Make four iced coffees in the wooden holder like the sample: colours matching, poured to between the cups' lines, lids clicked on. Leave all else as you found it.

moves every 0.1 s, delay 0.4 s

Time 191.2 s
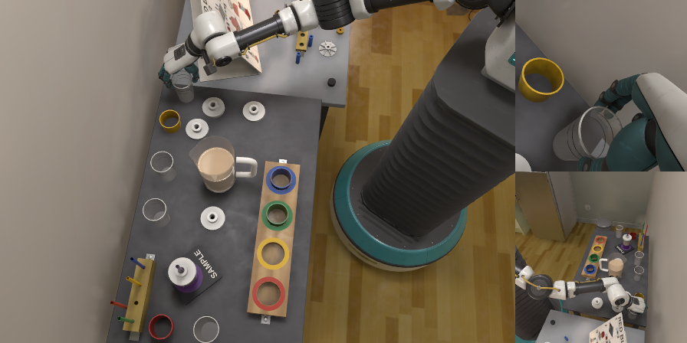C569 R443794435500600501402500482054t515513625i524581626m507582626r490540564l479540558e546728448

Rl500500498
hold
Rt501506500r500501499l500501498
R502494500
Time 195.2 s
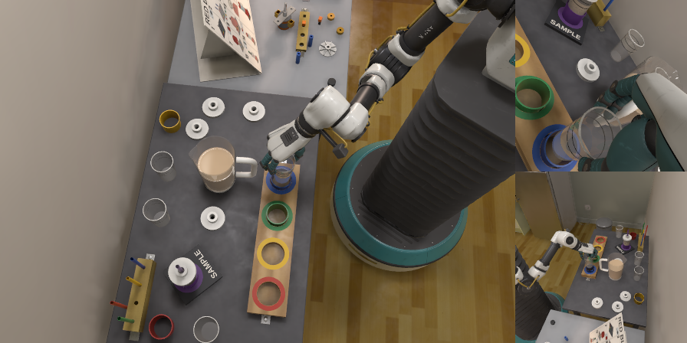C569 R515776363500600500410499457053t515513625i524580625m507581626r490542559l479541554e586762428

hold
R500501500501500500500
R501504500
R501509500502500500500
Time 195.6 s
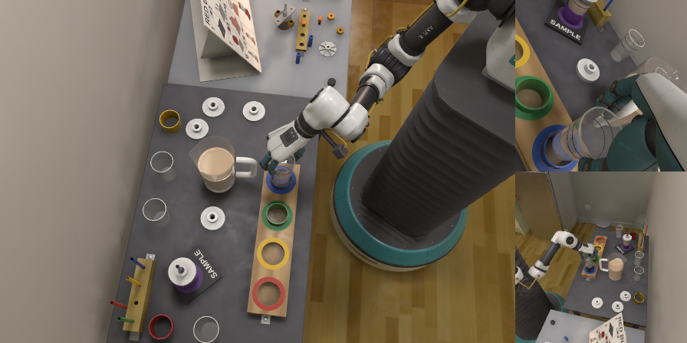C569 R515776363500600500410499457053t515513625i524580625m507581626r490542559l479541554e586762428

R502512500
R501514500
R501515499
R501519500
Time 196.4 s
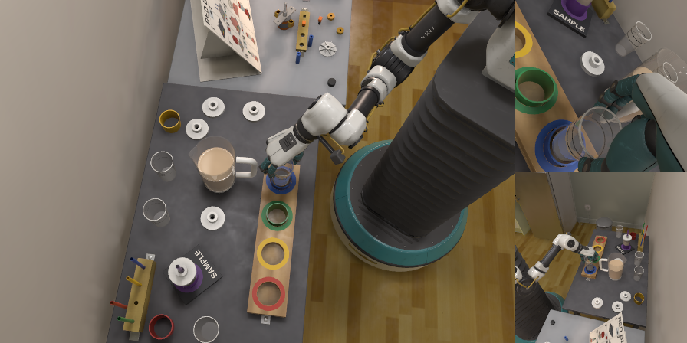C569 R515784363500600502410500457053t515513625i524580625m507581626r490542559l479541554e588762428

Rt500499500i500501500m500501500
Rt500497500i500504500m500504500
Rt500495500i500506500m500506500
Rt500493500i500507500m500507500r500500502l500499502
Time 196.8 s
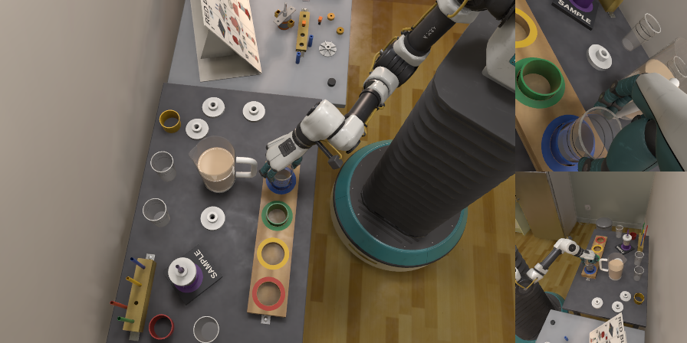C569 R515791363500600502410501457054t515512625i524580625m507581626r490542559l479541554e591763429

Rt500496500m500504500l500499504
hold
Rr500500502l501499504
Rr500500502l500500502
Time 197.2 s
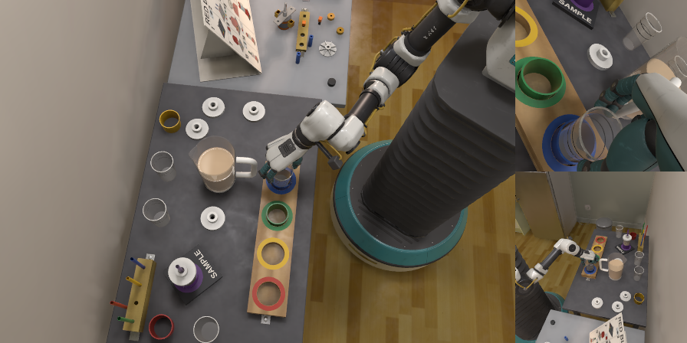C569 R515791363500600502410501457062t515508625i524585625m507585626r490542559l479541554e591763429

hold
Rr500500502l500500501
hold
hold
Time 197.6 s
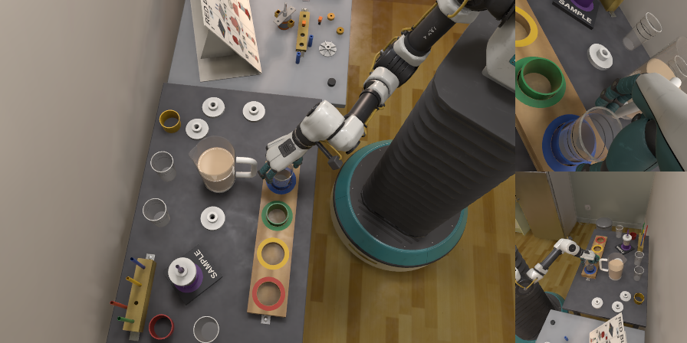C569 R515791363500600502410501457068t515505625i524588625m507588626r490542562l479539558e591763429

R501493500t500496500i500504500m499504500r500499501
R501486500
R501474499r500499501
R501465499r500499501
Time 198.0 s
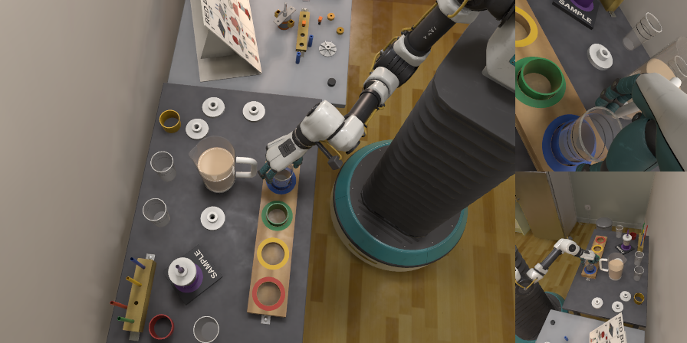C569 R515791363500600502410501457068t515505625i524588625m507588626r490542564l478539560e591763429

R501453499
R500447499
R501453499
R501466500
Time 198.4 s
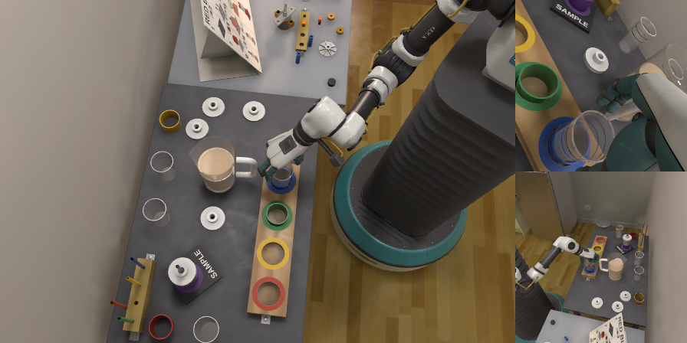C569 R515785363500600502410501457075t515502625i524592625m506592626r490541565l478539560e590763428

R501483500
R501492499
hold
hold
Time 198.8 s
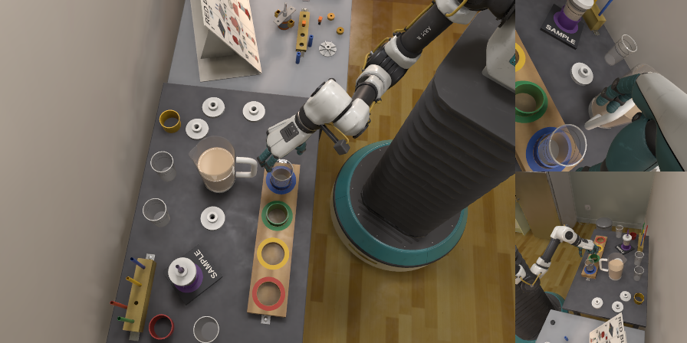C569 R515768363500600502410500457076t515502625i524592625m506592626r490540566l478539560e583760425

hold
B502500500
B509499501
B519497501
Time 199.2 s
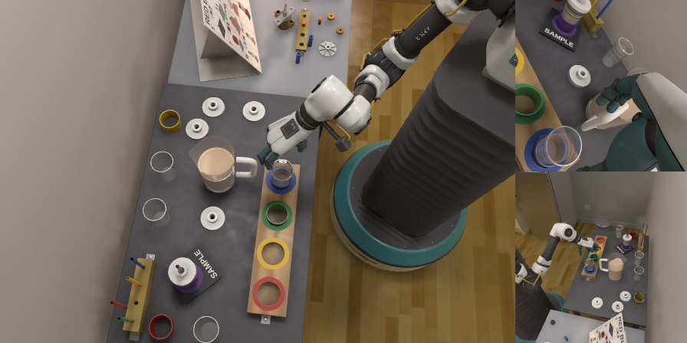C569 R515765363500600502410501457076t515502625i524592625m506592626r490540566l478539560e581760424

B529496502
B537495502
B542495502
B545494502
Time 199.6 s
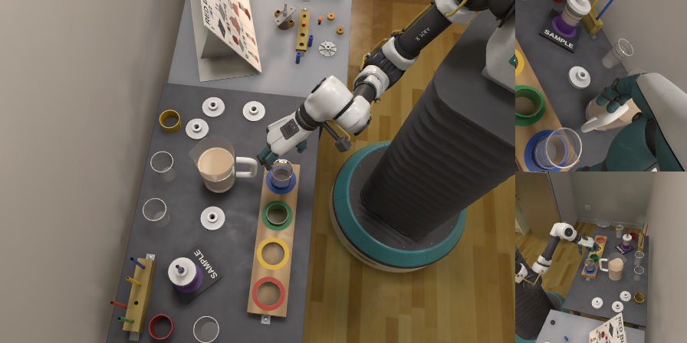C569 R514764362500600501410500457076t515502625i524592625m506592626r490540566l478539560e580760423

B545494502
B542494502
B536495502
B528497502
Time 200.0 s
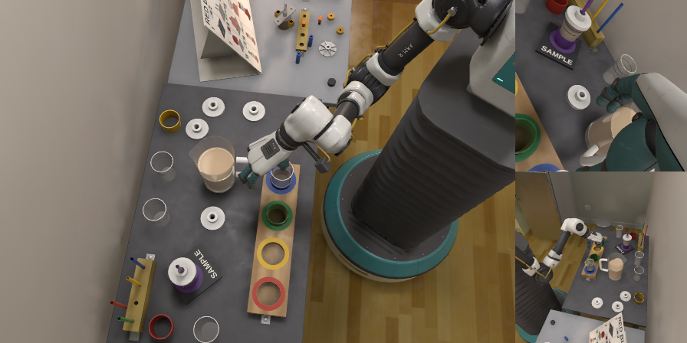C569 R502765349500600502410501456076t515502625i524592625m506592626r490540566l478539560e569760412

B519498501
B509499500
R503497502
hold
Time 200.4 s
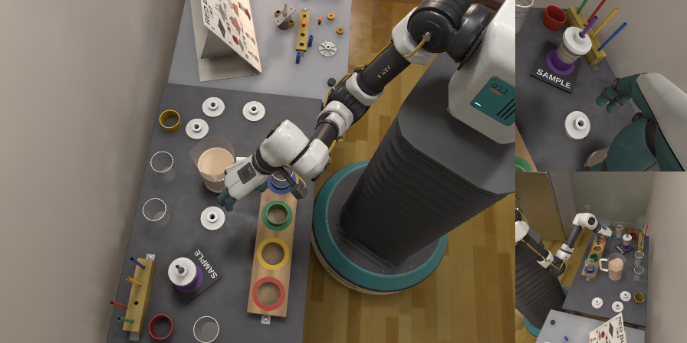C569 R490765336500600502410501456076t515502625i524592625m506592626r490540566l478539560e557760399

hold
hold
hold
hold
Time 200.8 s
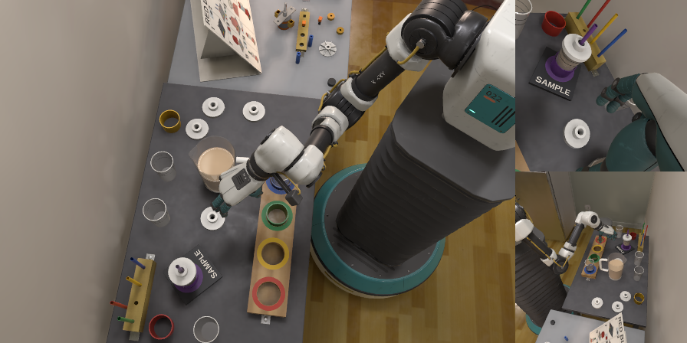C569 R488765333500600502410501456076t515502625i524592625m506592626r490540566l478539560e553760395

hold
hold
R501493501
R499487502
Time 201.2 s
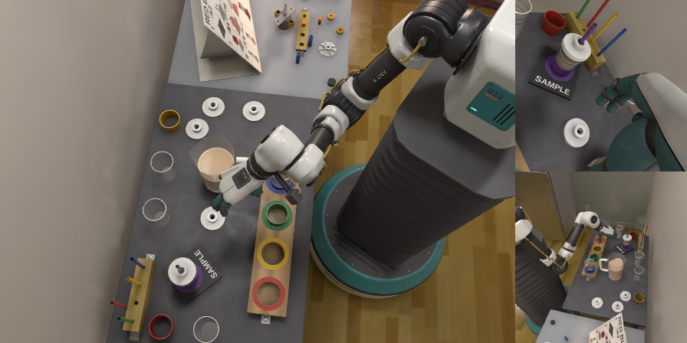C569 R488765334500600502410501456076t515502625i524592625m506592626r490540566l478539560e553760395

R492480505
R484478509
R475481514
R469488517
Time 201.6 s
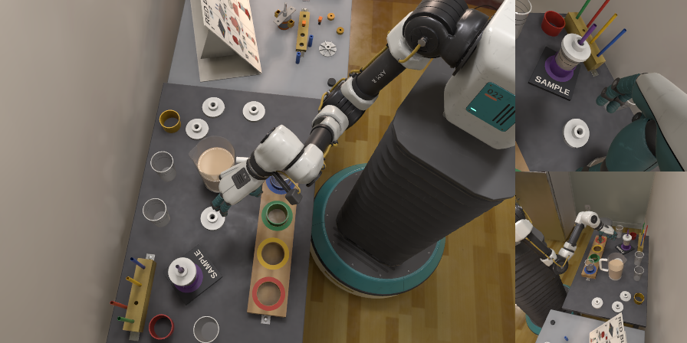C569 R488764334500600502410501456076t515502625i524592625m506592626r490540566l478539560e553760395

R462496520
R458501522499500500500
R453506525
R451509526
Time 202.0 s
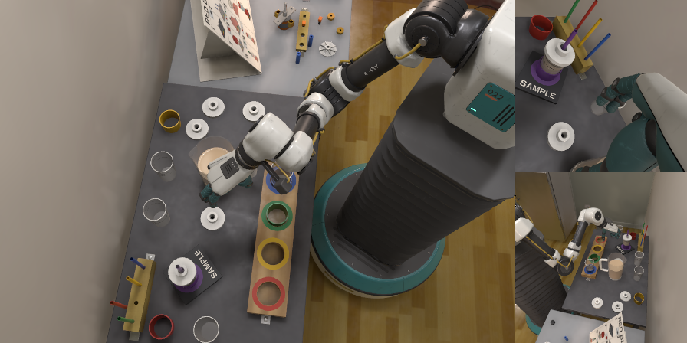C569 R480757338500600502410501456076t515502625i524592625m506592626r490540566l478539560e543754401

R449512528
R450513529
R453514531
R459515533499500501500
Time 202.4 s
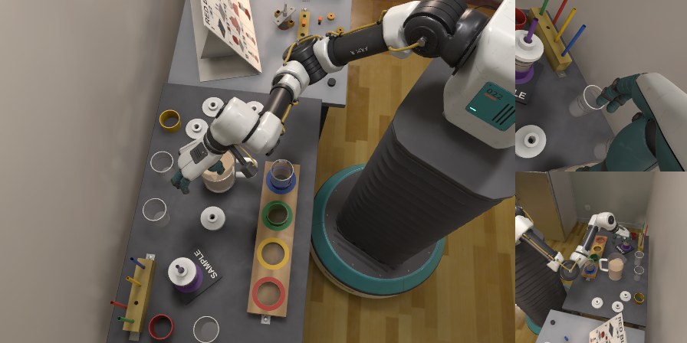C569 R463758347500600501410501456076t515502625i524592625m506592626r490540566l478539560e529742417

R470518536
R482520538
R492524541
R497525542
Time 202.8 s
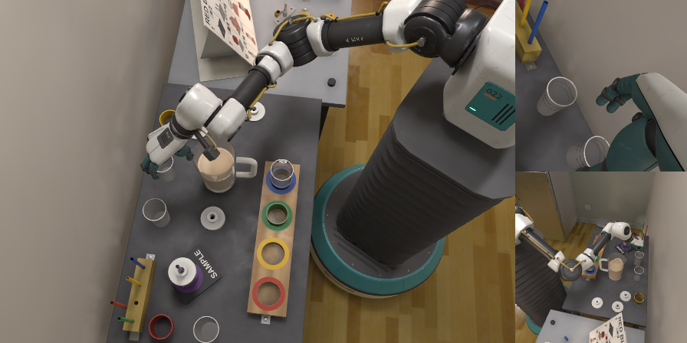C569 R446763357501600501410501456076t515502625i524592625m506592626r490540566l478539560e523732424

R501527542
R502527541
R503529543500501500500
R503531546
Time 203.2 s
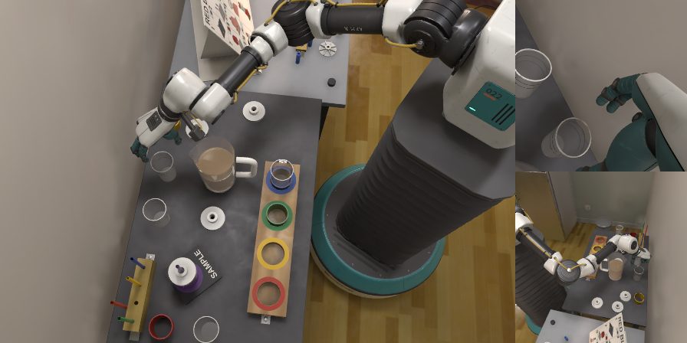C569 R436773374500600500410500456076t515502625i524592625m506592626r490540566l478539560e522724433

R501530546
R498528545
R496522538500501500500
R495515529
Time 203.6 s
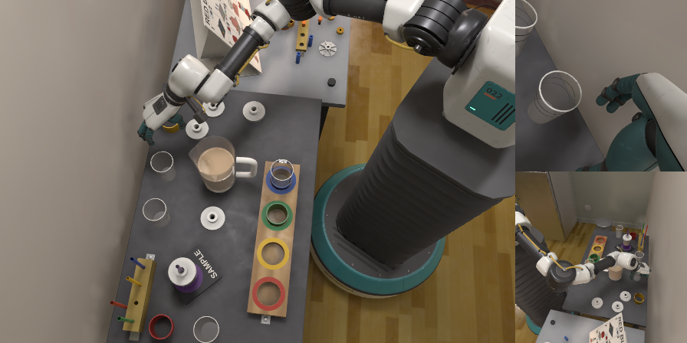C569 R437785390500600500410500456076t515502625i524592625m506592626r490540566l478539560e523714444

R495508517
R497504510
hold
hold
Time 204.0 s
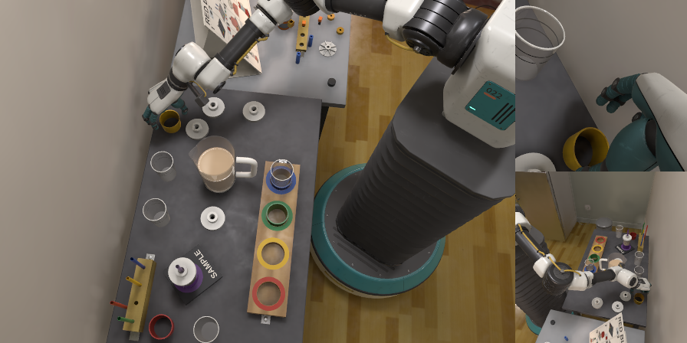C569 R435795406500600500410500457076t515502625i524592625m506592626r490540566l478539560e525714447

R501498499
hold
hold
hold
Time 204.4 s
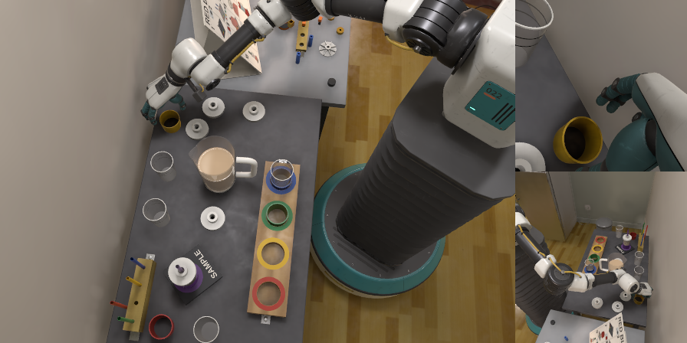C569 R433798411500600500410500457076t515502625i524592625m506592626r490540566l478539560e525716445

hold
R502497499
hold
hold
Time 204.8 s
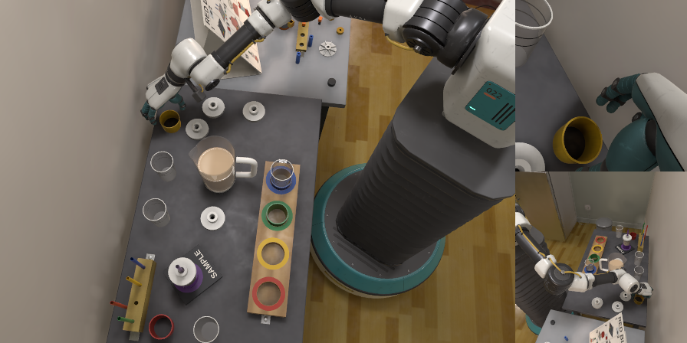C569 R433798411500600500410500457076t515502625i524592625m506592626r490540566l478539560e525717445

R502497499
hold
hold
hold
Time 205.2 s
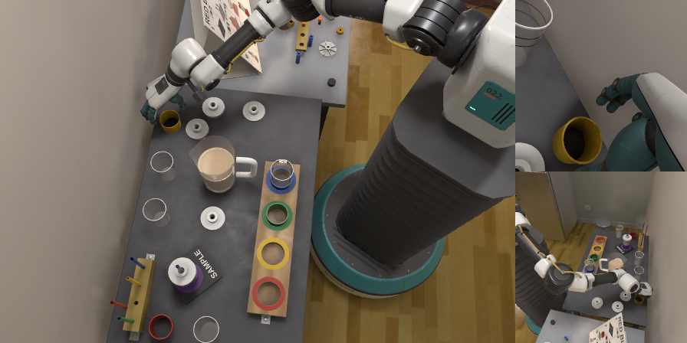C569 R433798411500600500410500457076t515502625i524592625m506592626r490540566l478539560e525716445

R502503500
R502508500t500504500i500495500m500495500
R502516499
R502519499500500501500
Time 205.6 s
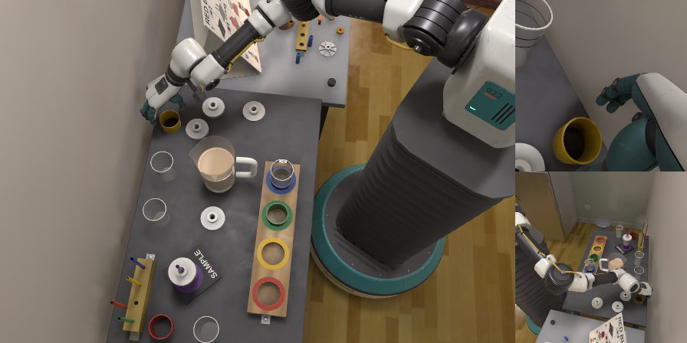C569 R433798411500600500410500457076t515502625i524592625m506592626r490540566l478539560e525716445

R502518499t500504500i500495500m500495500
R502512499i500495500m500495500
R502505499500500500500t500504500i500495500m501495500
R502501499t500504500i500495500m501495500
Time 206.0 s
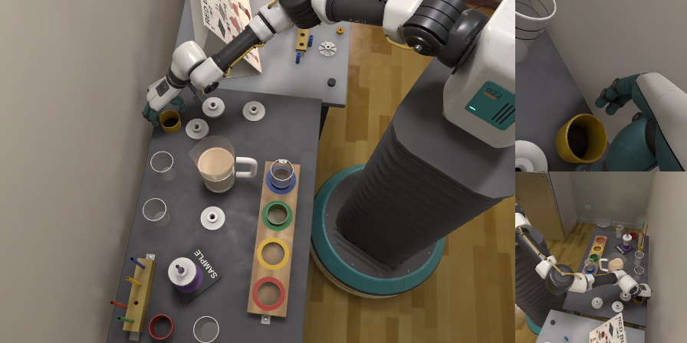C569 R433802411500600500410500457068t515505625i524588625m506588626r490540566l478539560e526720443

Ri500495500m500495500
Rt500504500i500495500m500495500
Rt500499500i500495500m500498500
Rt500504500i500499500
